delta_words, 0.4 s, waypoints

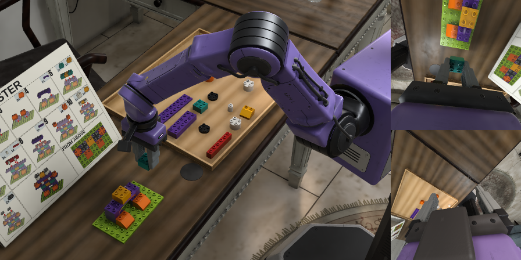R 306 767 1537, 0 100 0, 98 0 21, 94. L -115 966 863, 1 100 1, -83 0 55, 30. Camera 1069, 0 71 70, 100 0 0

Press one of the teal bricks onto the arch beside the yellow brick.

R away 1 tipaway 0 L left 70 up 6 near 90 tipnear 1 close 29
